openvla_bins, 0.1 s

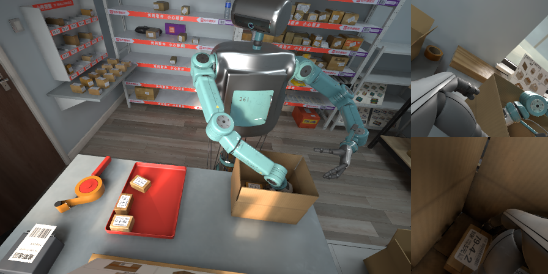R 331 260 896, -21 53 82, 96 25 8, 87, tips 15 -4 124, 21 98 126, 4 98 125. L 491 105 795, -98 14 13, -5 -84 54, 96, tips 15 12 123, 21 -106 124, 4 -106 126. Base. Camera 797, 6 -75 -66

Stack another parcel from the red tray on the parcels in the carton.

129 114 116 128 128 128 230 128 128 128 128 128 128 128 128 128 128 128 128 128 128 128 255 128 128 128 128 128 128 128 128 128 128 128 128
